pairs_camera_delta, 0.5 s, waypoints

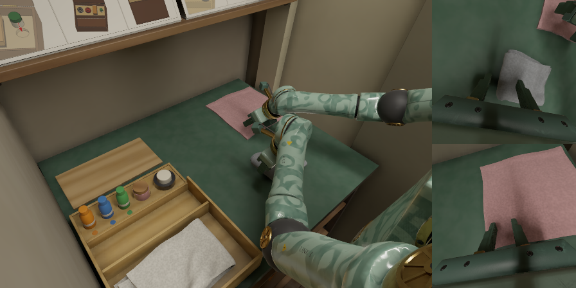R 127 -84 1053, -43 23 88, 77 -43 48, 32. L 160 63 871, -13 44 89, 76 -53 37, 54. Base. Camera 1495, 4 -72 -69

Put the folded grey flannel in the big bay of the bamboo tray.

R: position x=+1 y=+0 z=+0 rotation rx=+0.0 ry=-0.1 rz=+0.0 | L: position x=-1 y=+14 z=+30 rotation rx=+0.0 ry=+0.0 rz=+0.0 | base forward=+0 left=+0 turn_left=+0.0
